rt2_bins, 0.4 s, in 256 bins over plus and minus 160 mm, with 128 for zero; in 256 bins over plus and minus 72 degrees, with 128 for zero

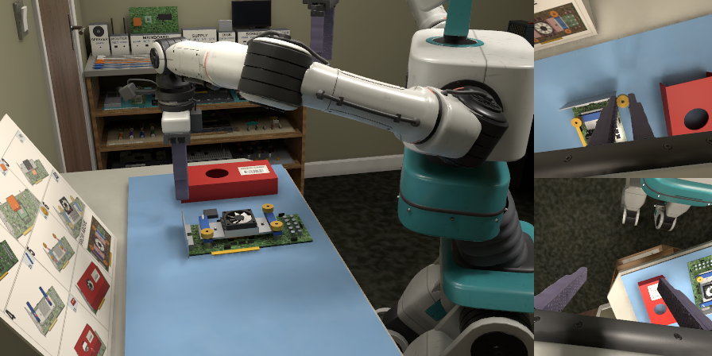R 339 -155 1126, 0 0 -100, 0 100 0, 128. L 543 188 936, 0 0 -100, 38 -92 0, 20. Base. Camera 137 1061 1393, 24 -88 -41, -97 -26 0

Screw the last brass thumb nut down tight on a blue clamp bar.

0 128 128 128 128 128 128 0 107 135 128 128 128 209 230 128 128 128
